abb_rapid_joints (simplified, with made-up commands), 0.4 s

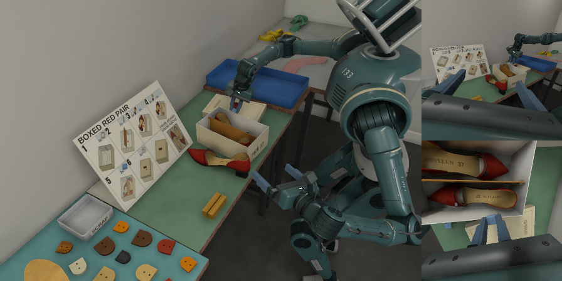R joints 76 29 -80 97 -115 93 -14, 503 -108 124, 21 -7 -97, 96 -17 22, 20. L joints -29 30 60 120 126 -78 107, 305 380 264, 68 -73 -7, -72 -64 -24, 110. Torso joints 379. Base. Camera 301 1042 924, 20 -74 -64, -97 -24 -3
T_ROB_R: MoveAbsJ [75.8,28.8,-80.2,97.2,-114.8,93.0,-14.0], v10, fine, tool0;
T_ROB_R: g_MoveTo 19.6;
T_ROB_L: MoveAbsJ [-29.1,30.0,59.6,120.3,126.0,-78.4,107.2], v10, fine, tool0;
T_ROB_L: g_MoveTo 110.0;
Set_torso [379.2];
Set_base [0.0,0.0,0.0];

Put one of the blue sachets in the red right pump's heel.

T_ROB_R: MoveAbsJ [76.9,21.1,-79.6,87.0,-117.4,94.6,-3.0], v150, fine, tool0;
T_ROB_R: g_MoveTo 18.4;
